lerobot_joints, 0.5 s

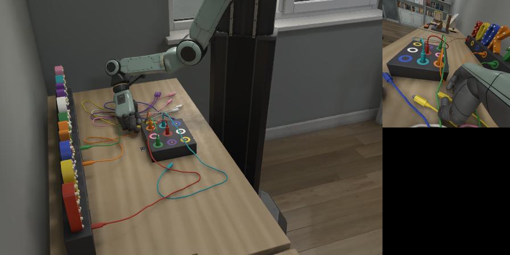R joints 91 18 59 32 -103 -98, 166 -364 4, -8 33 -94, 97 23 -1, 11, tips 22 35 129, 23 77 131, 8 53 90, -13 49 79. Torso joints 768. Base. Camera 1377 190 840, -81 -22 -53, -26 97 -1
{"j1.pos": 91.3, "j2.pos": 18.1, "j3.pos": 58.7, "j4.pos": 31.7, "j5.pos": -103.3, "j6.pos": -97.7, "grip.pos": 10, "thumb_x.pos": 22.1, "thumb_y.pos": 35.0, "thumb_z.pos": 129.1, "index_x.pos": 23.3, "index_y.pos": 77.4, "index_z.pos": 130.6, "middle_x.pos": 7.7, "middle_y.pos": 52.7, "middle_z.pos": 89.6, "ring_x.pos": -13.3, "ring_y.pos": 48.7, "ring_z.pos": 79.4, "t1.pos": 768.0, "forward.pos": 0.0, "left.pos": 0.0, "turn_left.pos": 0.0}

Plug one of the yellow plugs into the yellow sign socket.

{"j1.pos": 90.8, "j2.pos": 18.4, "j3.pos": 56.7, "j4.pos": 31.8, "j5.pos": -101.5, "j6.pos": -97.9, "grip.pos": 9, "thumb_x.pos": 22.1, "thumb_y.pos": 35.1, "thumb_z.pos": 129.1, "index_x.pos": 23.2, "index_y.pos": 77.8, "index_z.pos": 131.2, "middle_x.pos": 7.8, "middle_y.pos": 52.7, "middle_z.pos": 89.3, "ring_x.pos": -13.3, "ring_y.pos": 48.7, "ring_z.pos": 79.5, "t1.pos": 767.9, "forward.pos": 0.0, "left.pos": 0.0, "turn_left.pos": 0.0}
